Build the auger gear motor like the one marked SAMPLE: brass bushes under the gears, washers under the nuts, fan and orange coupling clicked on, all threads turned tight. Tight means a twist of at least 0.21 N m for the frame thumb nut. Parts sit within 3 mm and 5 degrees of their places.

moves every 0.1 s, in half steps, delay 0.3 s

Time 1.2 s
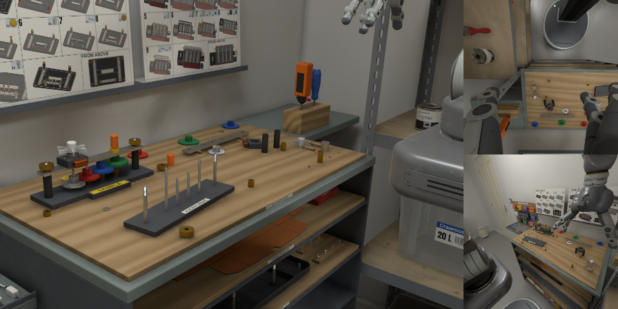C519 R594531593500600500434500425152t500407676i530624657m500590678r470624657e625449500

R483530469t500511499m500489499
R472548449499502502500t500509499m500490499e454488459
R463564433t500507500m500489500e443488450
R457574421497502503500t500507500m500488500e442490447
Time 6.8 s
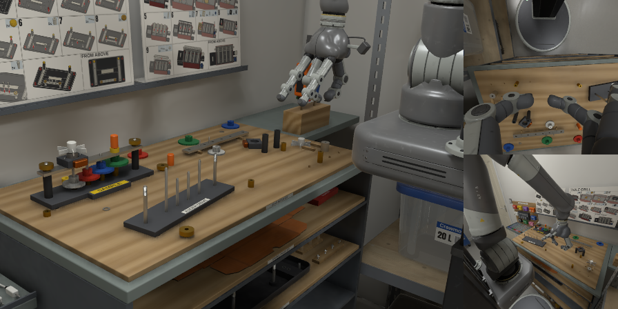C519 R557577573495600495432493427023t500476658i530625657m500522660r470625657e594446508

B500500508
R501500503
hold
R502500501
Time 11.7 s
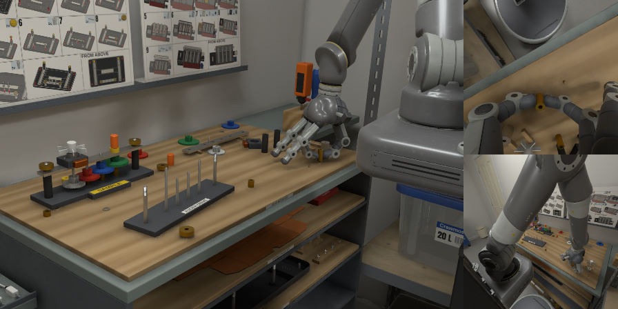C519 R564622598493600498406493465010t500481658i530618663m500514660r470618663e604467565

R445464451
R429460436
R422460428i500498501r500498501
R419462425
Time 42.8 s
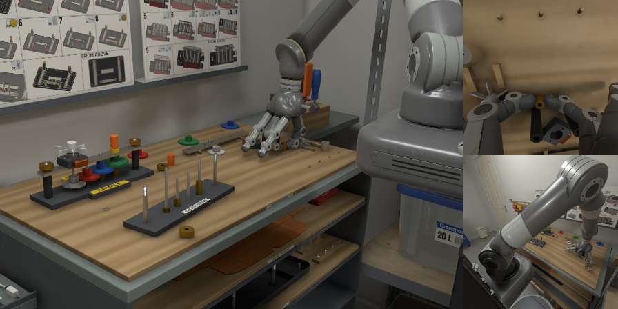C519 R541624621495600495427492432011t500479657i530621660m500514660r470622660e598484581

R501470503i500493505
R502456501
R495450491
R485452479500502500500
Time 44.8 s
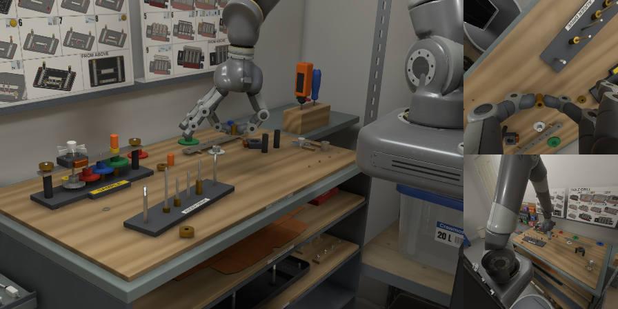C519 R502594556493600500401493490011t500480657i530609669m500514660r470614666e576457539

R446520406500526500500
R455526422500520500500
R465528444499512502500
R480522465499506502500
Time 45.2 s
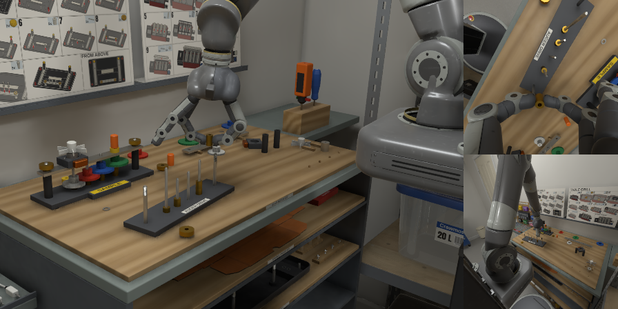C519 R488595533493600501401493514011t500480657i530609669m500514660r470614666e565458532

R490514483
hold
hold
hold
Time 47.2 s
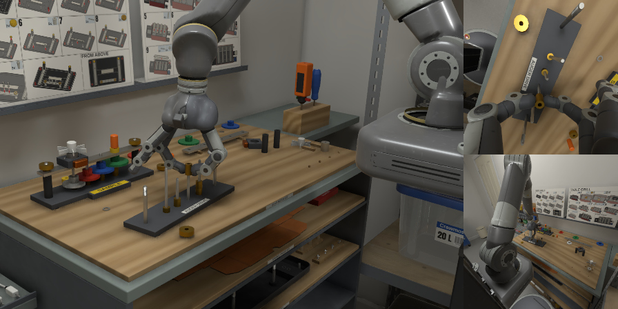C519 R480606519495600501403495524011t500480657i530609669m500514660r470614666e549465530

R500546500
R500540500
R500526500
R500514500
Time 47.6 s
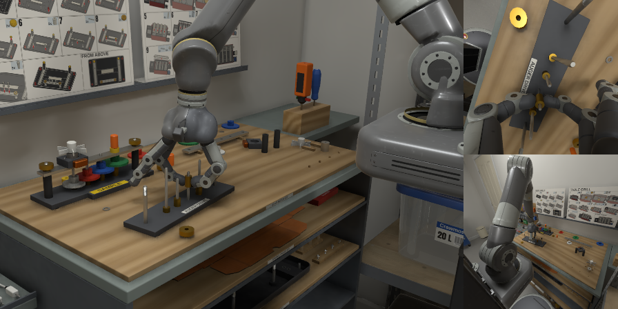C519 R480615519496600501403496525010t500480657i530609669m500514660r470614666e543470531

R500506500
hold
hold
Rm500499500
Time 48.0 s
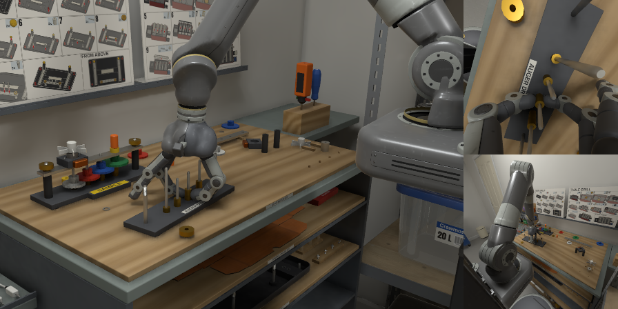C519 R480621519496600501403496525010t500480657i530609669m500514660r470614666e541472531

Rt500500501m500499500
Rt500498500m500502500
Rt500497500m500503500
R500500500t500495500m500504500
Rt500492501i500505497m500509500r500503498
Rt500492501i500510493r500507494
Rt500493501i500512491r500507494
Rt500494501i500510492
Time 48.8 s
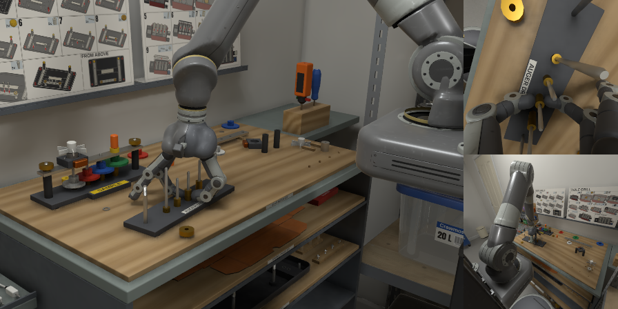C519 R480621519496600501403495524016t500477657i530609669m500516660r470614666e541472531

Ri500507494
R500494500r500505496
R500480500t500499501
R500464500t500503500i500501499r500505496
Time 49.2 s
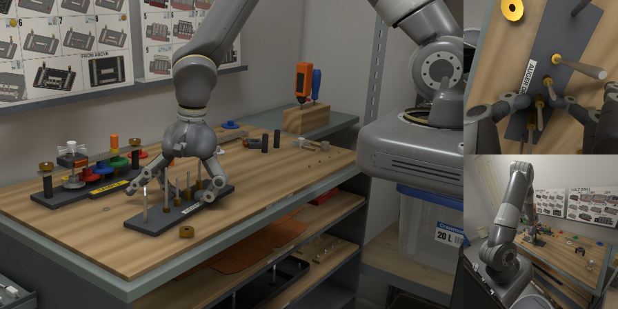C519 R480621519496600501403495524031t500470658i530622660m500524660r470617663e541472531

R502448501t500505500r500504496
R501438503
R501436503r500504496
R503440525
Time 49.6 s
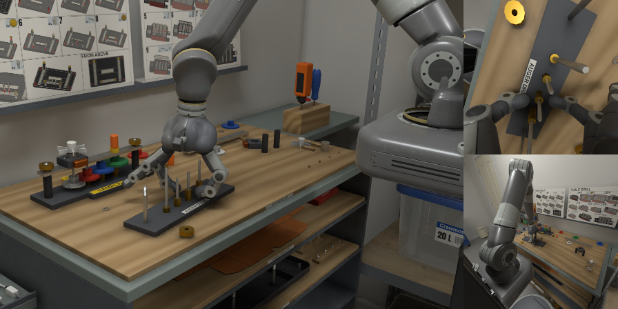C519 R480616519495600501403495524032t500468658i530624658m500524660r470621660e543470530

R509444562
R512458594500498500500
R517476615500492500500
R518494623501484498500r500505496e528508557
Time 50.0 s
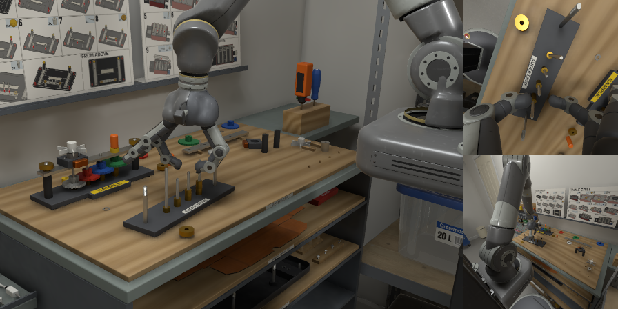C519 R480601523495600502403495524028t500472658i530624657m500524660r470621660e555462531

R517504624500474500500
R517510624500468500500r500503498
R517516624500462500500
R518520623500458500500
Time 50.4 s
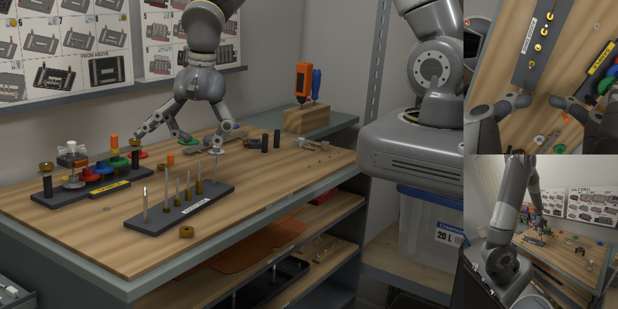C519 R484597548495600501401495515028t500473658i530624657m500524660r470624658e562463542

R518524623501458503500
R518530623501456503500
R517534620502456501500
R514536610502460501500
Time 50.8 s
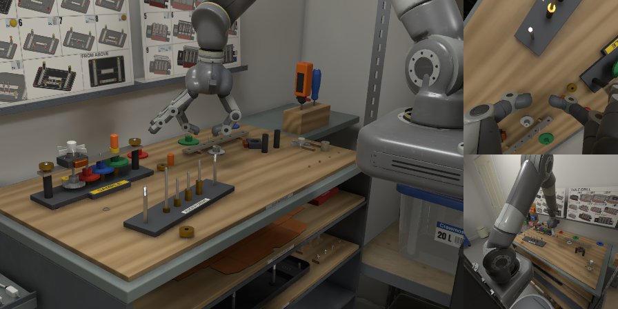C519 R488600576495600499401495485028t500473658i530624657m500524660r470624658e567470558

R512538594501466503500
R511534572502476501500
R507526546502488501500
R502514520
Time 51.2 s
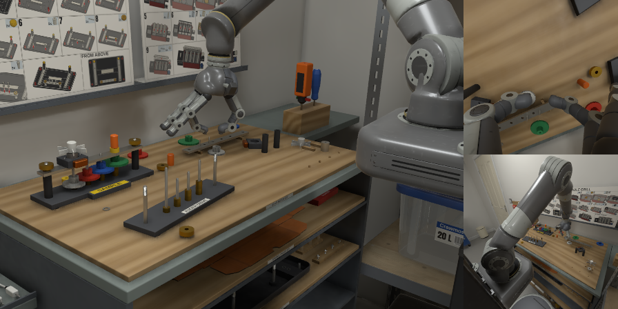C519 R492608601494600497411493455028t500473658i530624657m500524660r470624658e569483572

R501504507
hold
hold
hold
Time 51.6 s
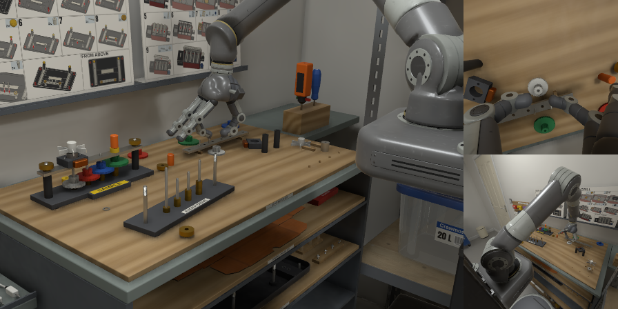C519 R493613610494600496415493447028t500473658i530624657m500524660r470624658e569487576

R501514498
R501526498
R500536500
R498536499
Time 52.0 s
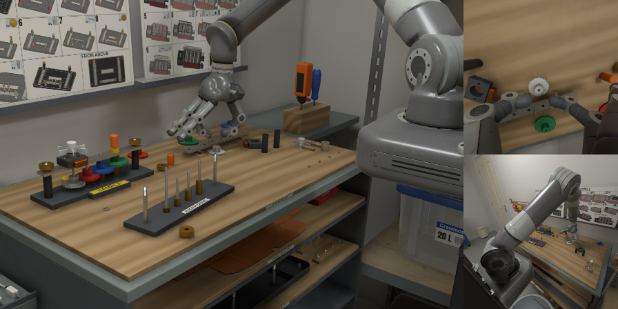C519 R493614610494600497415493448028t500473658i530624657m500524660r470624658e569487576

R499532497498500499500e495522513
R500522500e498516510
R502512501e500508504
R500502500e500502500
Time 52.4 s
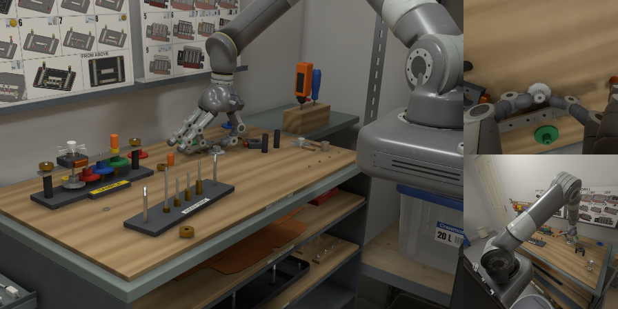C519 R493621610494600496415493448028t500473658i530624657m500524660r470624658e567492579

hold
hold
Rt500504500m500496500r500501499
Rt500505500m500495500
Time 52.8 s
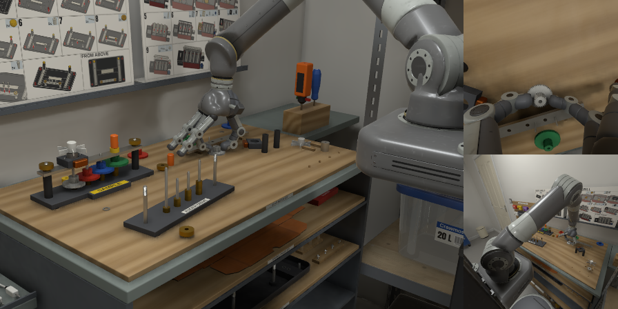C519 R493623610494600496415493448028t500473658i530624657m500524660r470624658e567493579

Rm500495500
Rt500504500m500495500
Rm500495500
Rt500503500m500495500
Rt500499500m500499499
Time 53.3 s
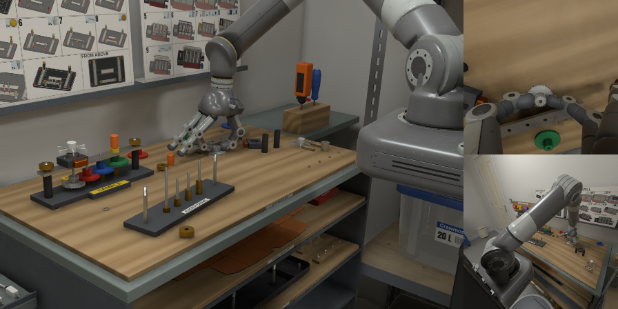C519 R493623610494600496415493448020t500477658i530624657m500520660r470623659e567493579

Rt500500499i500495504m500497498r500499501
R500500500i500493506r500496503
R500494500t500502499i500492506m500496498r500495504
R500486500i500492506r500495504
R499480497i500492506m500497499r500493505
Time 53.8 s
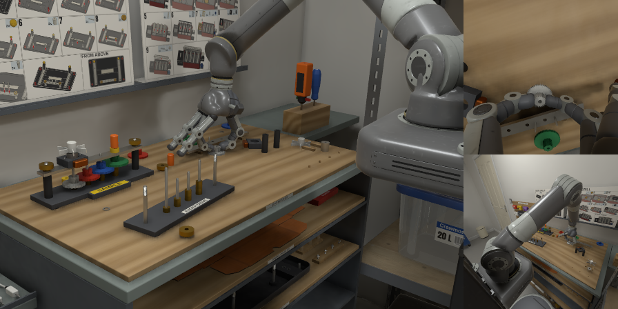C519 R493623610494600496415493448016t500478658i530623658m500517660r470623659e567493579

R499478493i500493505
R495474476500502500500r500495503
R491470455500506500500i500497502r500495503
R483464426500512500500
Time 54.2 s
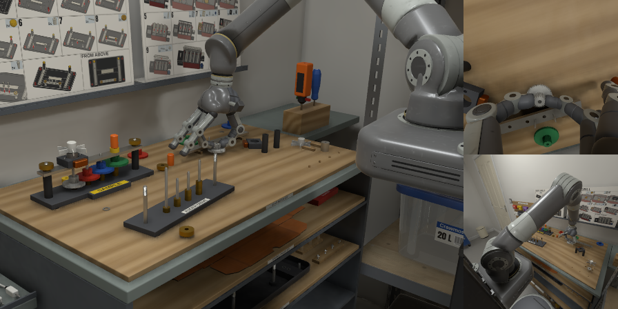C519 R493620610494600496415493448015t500478657i530613666m500516660r470616664e568491578

R479460405501518498500
R478458393501520498500
R477462389500520500500e488452445
R478464387498522499500e488458445
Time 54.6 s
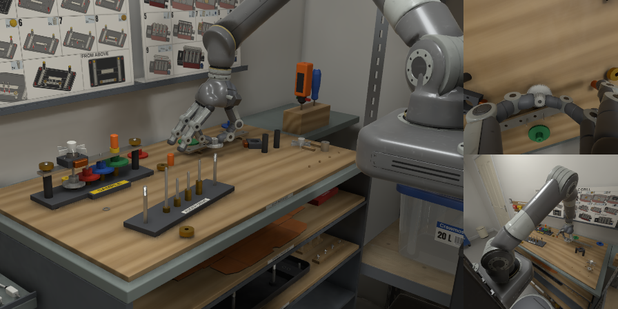C519 R490613597494600497412493454015t500478657i530608669m500516660r470609668e566481569

R476466386498524499500e485462442
R475468383498524499500
R475470383498524499500
R476472386500524500500
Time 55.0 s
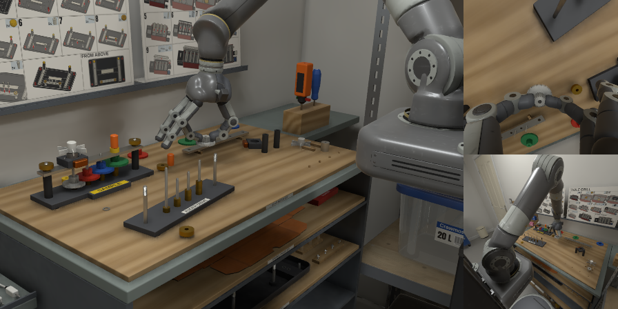C519 R485604572494600498405494469015t500478657i530608669m500516660r470609669e563471556

R474472385500524500500
R473474383498526499500
R475478383497526501500
R477480384497526501500
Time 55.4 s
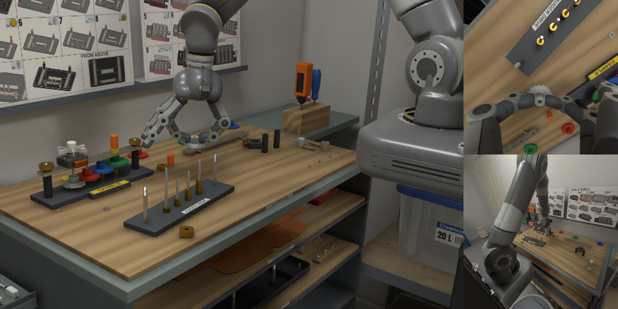C519 R480598547494600500401494488015t500478657i530608669m500516660r470609669e559464541

R477482384498526499500
R477488395500524500500
R480496413500522500500
R487504443499516502500
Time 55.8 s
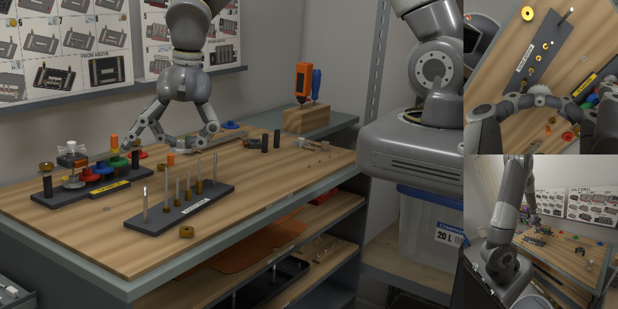C519 R475593524493600500400493506015t500478657i530608669m500516660r470609669e556462531

R493508469499510502500
R499506487
hold
hold
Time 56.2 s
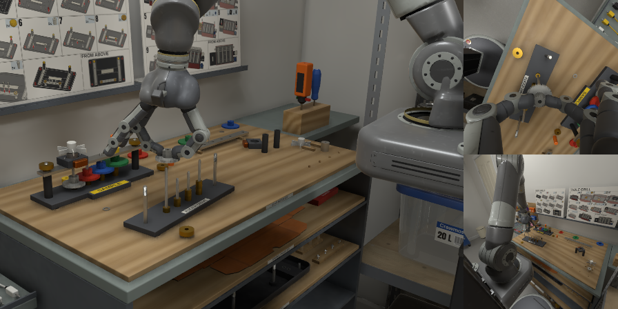C519 R470592504493600502403493523015t500478657i530608669m500516660r470609669e550463521

hold
R499506502501500498500
R499512502502500496500
R499514502e487510510
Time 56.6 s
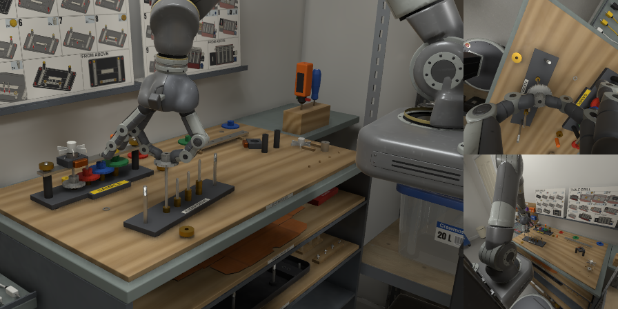C519 R470593503493600501403493524015t500478657i530608669m500516660r470609669e550463521

R499514502
R501512503
R501510498
hold
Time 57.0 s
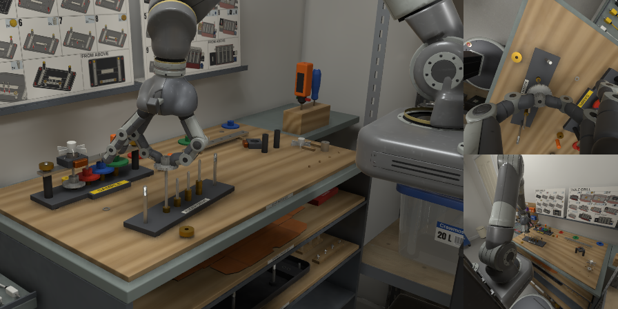C519 R470595503495600502403495524015t500478657i530608669m500516660r470609669e548464522

hold
hold
R500512500
R500526500
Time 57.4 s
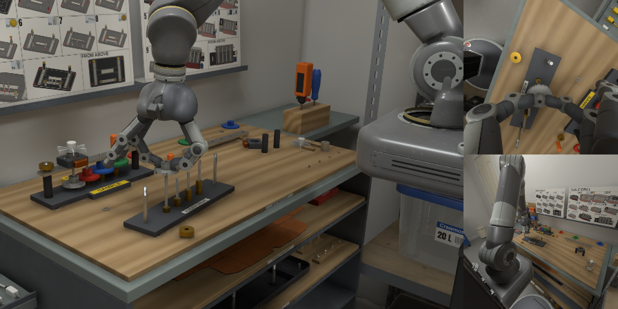C519 R470597503495600502403494524015t500478657i530608669m500516660r470609669e547465523

R499538502
R501544503
R502550501
R500550500
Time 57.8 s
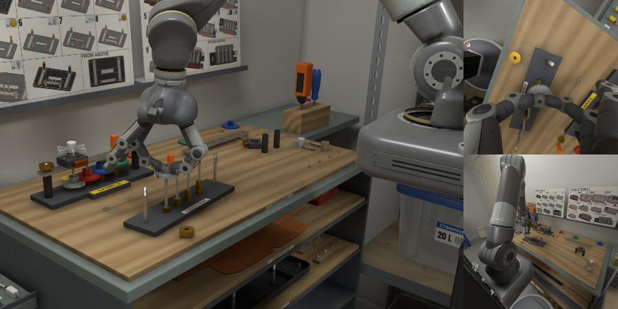C519 R470601503495600502403494524015t500478657i530608669m500516660r470609669e544467523

R500544500
R502536501500500500500
R502524501
R500514500
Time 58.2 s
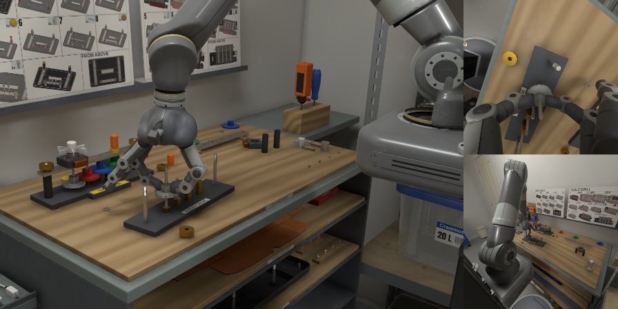C519 R470612503495600502403495524015t500478657i530608669m500516660r470609669e538472523

R500506500
hold
hold
Rt500501500m500498499
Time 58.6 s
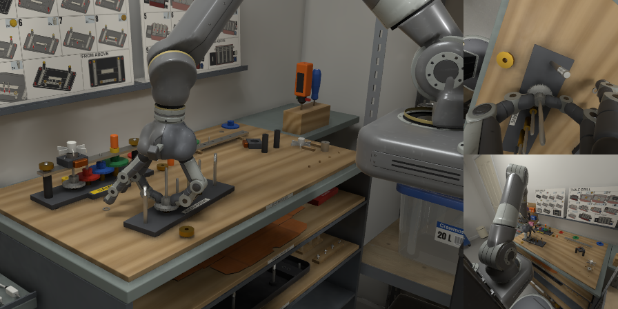C519 R470617503495600502403495524015t500478657i530608669m500516660r470609669e536474523

Rt500500499m500499500
Rt500498500m500502500
Rt500497500m500503500
Rt500496500m500504500
Rt500495500i500505497m500506500r500504497
Ri500510493r500510493
Ri500512491m500504500r500512492
Rt500500501i500510492r500510493
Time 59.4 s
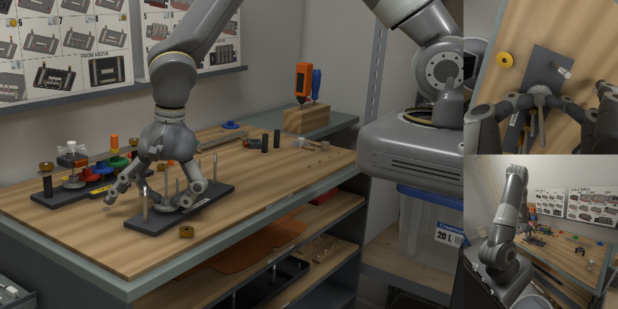C519 R470617503495600502403495524020t500475657i530608669m500519660r470609669e536474523

Rt500501501i500507494r500506495
R500492500r500503497
R500480500i500502498r500502498
R500464500r500504496
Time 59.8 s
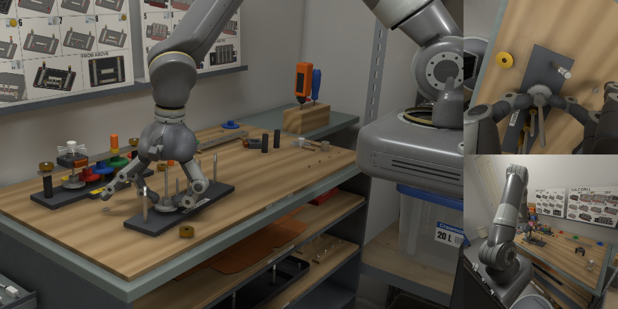C519 R470617503495600502403495524029t500472657i530620661m500524660r470621660e536474523

R502448501i500501499
R502440501
R500438500r500505496
R495442511
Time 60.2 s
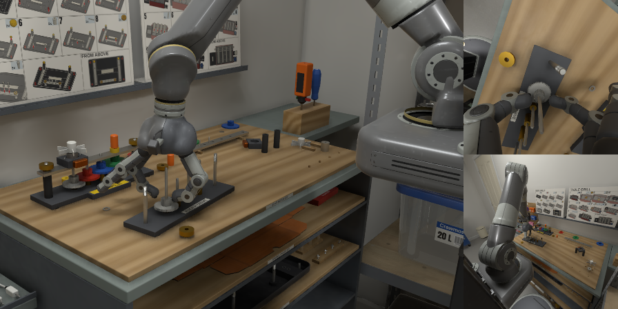C519 R470611503495600502403495524028t500473658i530624658m500525660r470621660e540470523

R490450535r500503497
R484460565
R476472594r500499500
R472484614501498498500
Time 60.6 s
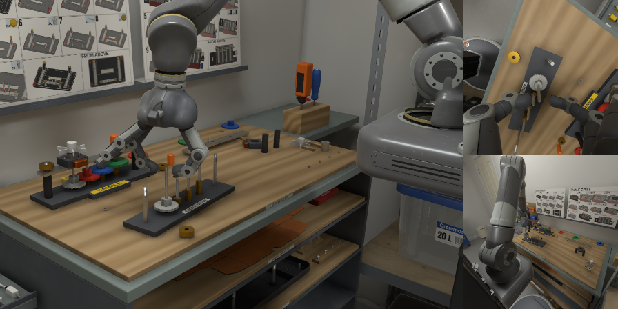C519 R470598505495600502403494524028t500473658i530624657m500525660r470625657e547465523

R471494620503492497500e494522552
R471502620509482499500r500501500
R470508618513474499500r500500501
R469514615518466499500r500500501
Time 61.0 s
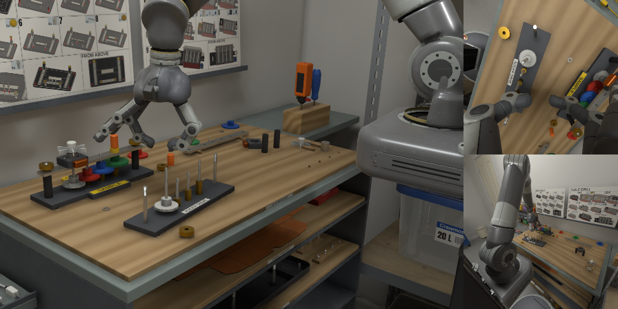C519 R464592527496600502403495523028t500473658i530624657m500525660r470624657e548467533

R469520615521460502500
R468524617523458503500
R468528612524456506500r500501499
R465536609525454508500
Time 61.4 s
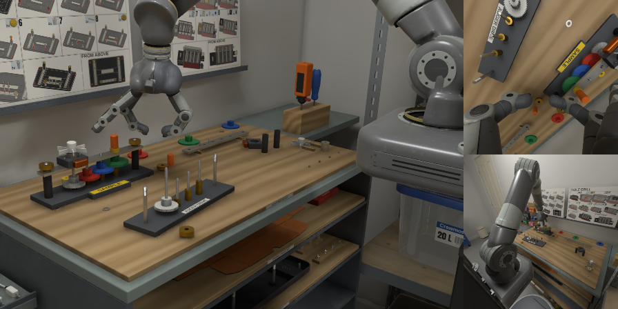C519 R457595553495599512400495500028t500473658i530624657m500525660r470625657e544474541

R464544606522454509500
R464548596520460510500
R464550580516468509500
R468542556510478506500e489544532
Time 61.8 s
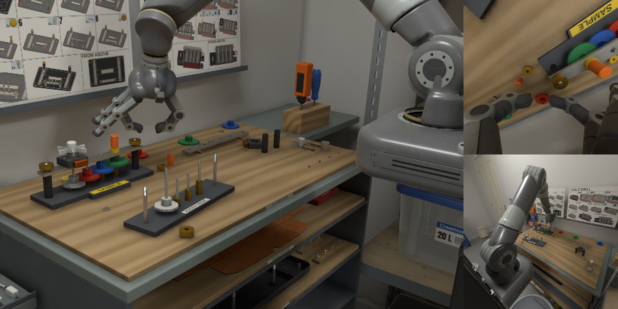C519 R451600575487596523405494469028t500473658i530624657m500525660r470623658e542479546

R477532534506490507500e491532522
R487518514
hold
hold
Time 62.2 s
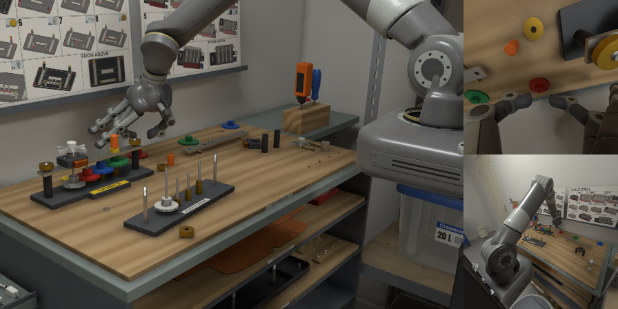C519 R443612595476593529416495446028t500473658i530624657m500525660r470623658e538491556

R500500500500500500500
hold
hold
R497512503
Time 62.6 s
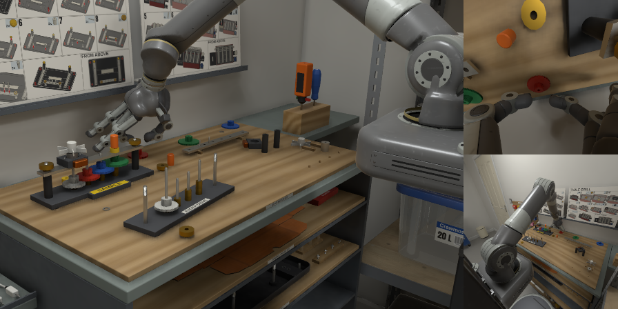C519 R442613596474592530416494446028t500473658i530624657m500525660r470623658e538492556

R494524508
R493534512
R493534512
R496528509
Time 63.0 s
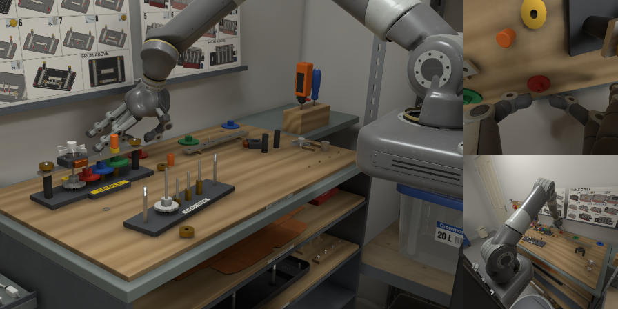C519 R442614596474592529416494446028t500473658i530624657m500525660r470623658e537493556

R494518508
R498510504
hold
hold
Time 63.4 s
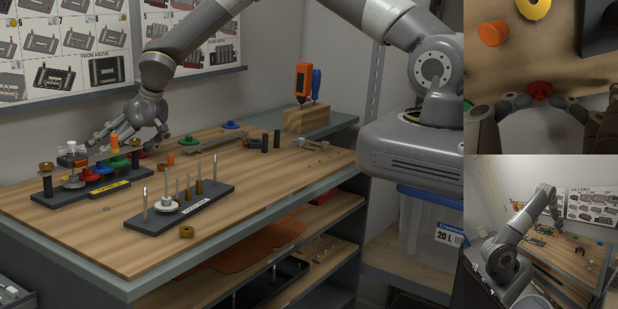C519 R440621598474592529416494446028t500473658i530624657m500525660r470623658e535498558

hold
Rt500504500m500496500
Rt500505500m500495500
Rm500495500
Rt500503500m500495500
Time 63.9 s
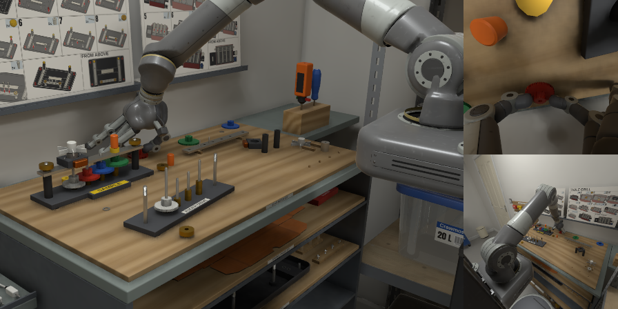C519 R440622599474592530416494446028t500473658i530624657m500525660r470623658e534499558

Rt500503500m500495500
Rt500503500m500499500
Rt500499500m500501500
Rt500500499i500498502m500497498r500500499
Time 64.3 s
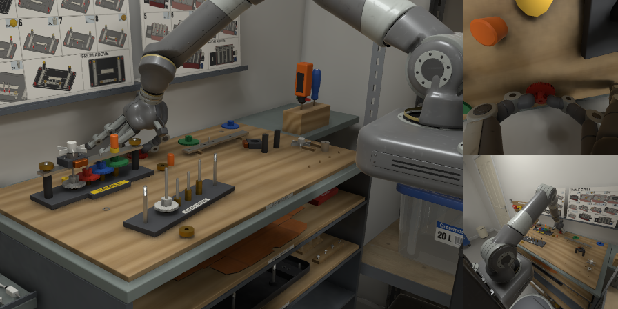C519 R440622599474592530416494446017t500478658i530624657m500519660r470623658e534499558

Ri500494505m500495498r500497502
R501492498t500501499i500493506r500496504
R502478494i500492506r500498502
R507460488i500492506r500499500
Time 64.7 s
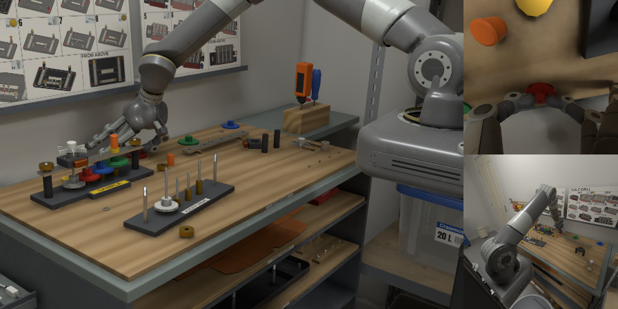C519 R440622599474592529416494446016t500478658i530623658m500518660r470621660e534499558

R512448481i500493505
R519438471500502500500r500499501
R523434460500506500500r500495503
R530432439500516500500
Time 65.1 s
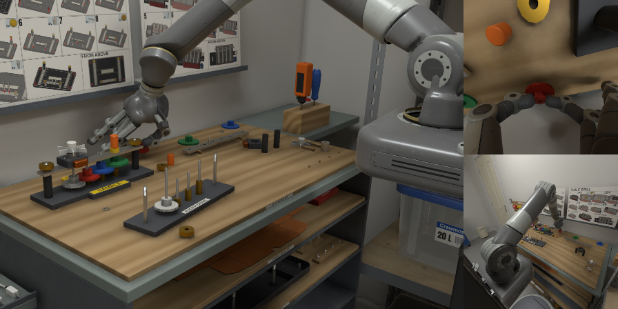C519 R441615596474592530416494446015t500478657i530613666m500517660r470616664e537493556

R537436418501524498500r500498501
R539448401499526497500r500499501e517442433
R540462395499530497500e514452435
R539472393499532497500
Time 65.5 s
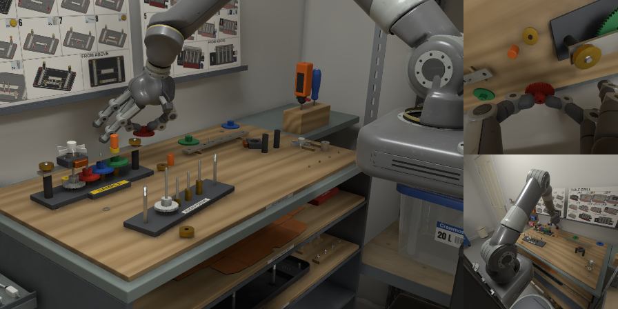C519 R447602586476592532412493453015t500478657i530611668m500517660r470611667e541482549

R538480390501532498500t500502499i500499501r500498501
R539488386501532498500i500498501r500498501
R538494388499534497500r500498501
R538500388499534497500i500498501
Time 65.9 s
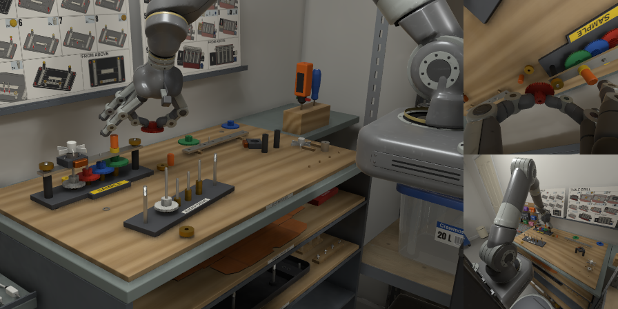C519 R457593560485592537403493476015t500478657i530611668m500517660r470610668e545469530

R538506388498532499500
R538514388500532500500
R538520394501530498500
R534528408499526497500
